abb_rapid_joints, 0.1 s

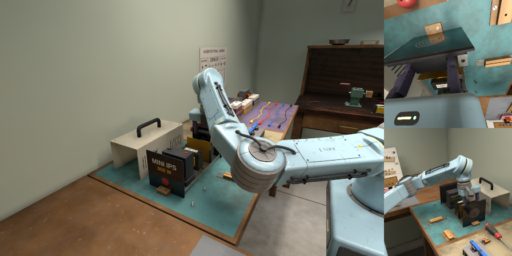R joints -47 92 -113 97 33 134 168, 585 41 904, 0 -17 -99, -100 0 0, 59. Torso joints 455. Camera 276 684 1209, 48 -79 -37, -86 -52 -1
MoveAbsJ [-47.1,92.5,-113.5,96.8,33.1,134.5,168.5], vmax, fine, tool0;
g_MoveTo 58.6;
Set_torso [454.6];

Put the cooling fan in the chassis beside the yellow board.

MoveAbsJ [-47.1,93.7,-113.3,97.3,34.1,134.4,168.5], vmax, fine, tool0;
g_MoveTo 49.6;
